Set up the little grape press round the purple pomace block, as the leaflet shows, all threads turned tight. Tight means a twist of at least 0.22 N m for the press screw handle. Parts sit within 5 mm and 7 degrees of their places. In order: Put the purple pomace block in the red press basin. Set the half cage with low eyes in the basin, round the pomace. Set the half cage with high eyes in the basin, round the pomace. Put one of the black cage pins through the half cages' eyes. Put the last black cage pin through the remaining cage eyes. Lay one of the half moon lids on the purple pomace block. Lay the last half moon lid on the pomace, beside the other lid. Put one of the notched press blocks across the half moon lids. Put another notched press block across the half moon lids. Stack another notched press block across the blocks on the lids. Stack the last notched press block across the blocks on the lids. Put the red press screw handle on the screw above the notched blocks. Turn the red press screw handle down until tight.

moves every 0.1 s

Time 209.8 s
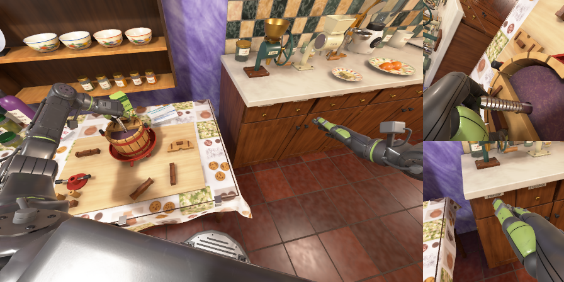C552 R582598324436574521531500595028t555604574i526641600m505654602r482645597l460623585e634556219 L396623379494594533402501481018t515476624i515431625m506455562r490458556l478458551e389584290

L500506499
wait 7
L501499499
hold
hold
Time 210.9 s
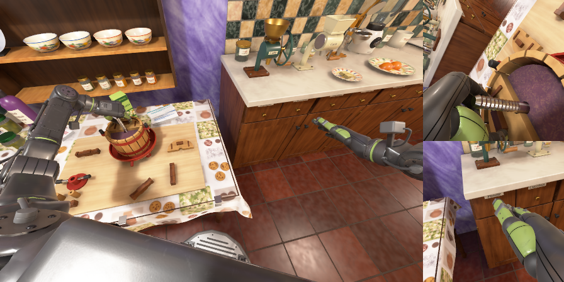C552 R582598324436574521531500595028t555604574i526641600m505654602r482645597l460623585e634556219 L397624379494594533402501481018t515476624i515431625m506455562r490458556l478458551e390584290

hold
L500500500t500489498i501511498
Lt501500500i500501500
Lt500502500i500498500
Lt500504500i500496500
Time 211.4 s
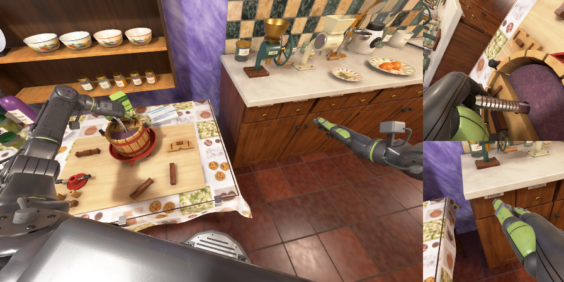C552 R582598324436574521531500595028t555604574i526641600m505654602r482645597l460623585e634556219 L396624380494594533402501481021t515478625i514429626m506455562r490458556l478458551e390584291

Lt500508500i500492500m500501503r500501502l500501501
Lt500508500m500501506r500503503l501503503
Lt501508500i501496500r500501506l500501504
Li501500500m500500506r500501504l500501503
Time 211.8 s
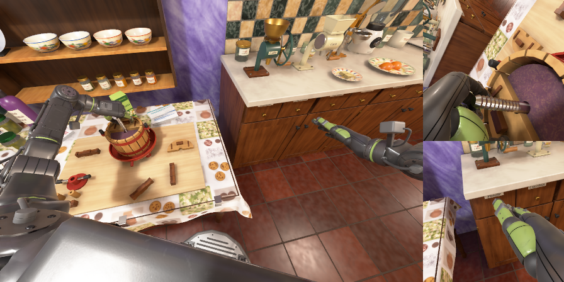C552 R582598324436574521531500595028t555604574i526641600m505654602r482645597l460623585e634556219 L396624379494594533402501481031t514485624i515422626m506456568r490460561l478460554e390584291

Lt501504500m500500506r500500503l501500505
Lr500500502
Lm500500503r500500502l501500504
Lt502501500r500500502l500500502
Lt502500500r500500502
